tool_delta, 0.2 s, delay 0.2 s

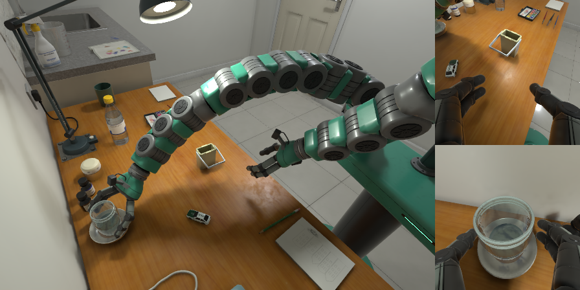R -294 614 340, -52 56 -64, -78 -1 62, 100, tips 0 -59 145, 12 58 147, -12 57 147. L 156 532 511, -62 71 34, 48 0 87, 75, tips 0 46 145, 12 -45 147, -12 -45 146. Camera 1415, 3 67 74, 100 -4 0

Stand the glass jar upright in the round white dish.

R494500459500500500501t500499500i500501500m500500500 L500500500t500500500i500500500m500500500
